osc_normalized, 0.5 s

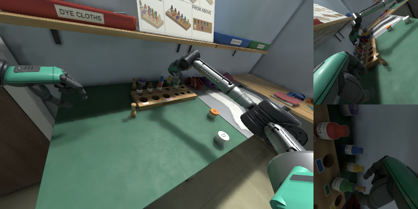R 731 -479 851, 24 -66 -71, 93 36 -2, 20, tips 15 22 124, 15 71 125, 6 44 74, -10 40 67, -21 40 60. L 580 34 867, 5 -43 -90, -11 89 -43, 21, tips 15 -22 124, 15 -71 125, 6 -44 75, -10 -40 66, -22 -39 59. Base. Head -28 20. Camera 245 -44 1108, 65 -44 -62, -44 -88 17

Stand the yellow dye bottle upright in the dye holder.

[0.242, 0.006, -0.014, 0.004, -0.020, 0.077, 0.56, 0.000, 0.000, 0.000, 0.000, 0.000, 0.000, 0.000, 0.000, 0.000, 0.000, 0.000, -0.008, -0.001, -0.007, 0.000, 0.000, 0.000, 0.000, 0.000, 0.000, 0.000, 0.57, 0.000, 0.000, 0.000, 0.000, 0.000, 0.000, 0.000, 0.000, 0.000, 0.000, 0.000, 0.000, 0.000, 0.000, 0.000, 0.000, 0.000, 0.000, 0.000, 0.000]
